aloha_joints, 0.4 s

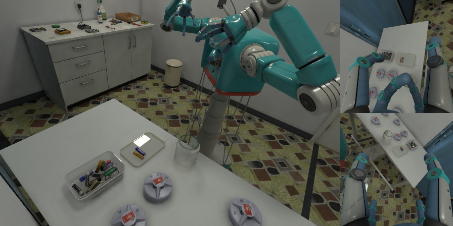R joints 77 37 -19 130 91 -90 135, 321 -30 413, 21 73 -65, 88 -44 -21, 126, tips 0 -73 123, 72 0 123, 0 72 123, -72 0 123. L joints -12 93 70 132 -78 91 -42, 317 402 437, 74 -7 -67, 0 -99 11, 49, tips 0 81 120, 38 0 124, 0 18 89, -38 0 124. Torso joints 432. Camera 516 966 615, -16 -78 -61, -99 12 10
[-0.203, 1.628, 1.218, 2.300, -1.357, 1.590, -0.732, 0.39, 0.000, 0.081, 0.120, 0.038, 0.000, 0.124, 0.000, 0.018, 0.089, -0.038, 0.000, 0.124, 1.347, 0.648, -0.328, 2.263, 1.585, -1.573, 2.364, 1.00, 0.000, -0.073, 0.123, 0.072, 0.000, 0.123, 0.000, 0.072, 0.123, -0.072, 0.000, 0.123, 0.432]

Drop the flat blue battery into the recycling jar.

[-0.114, 1.606, 1.043, 2.288, -1.433, 1.582, -0.550, 0.39, 0.000, 0.080, 0.120, 0.038, 0.000, 0.123, 0.000, 0.017, 0.081, -0.038, 0.000, 0.123, 1.348, 0.648, -0.327, 2.262, 1.585, -1.574, 2.364, 1.00, 0.000, -0.073, 0.123, 0.072, 0.000, 0.123, 0.000, 0.072, 0.123, -0.072, 0.000, 0.123, 0.432]
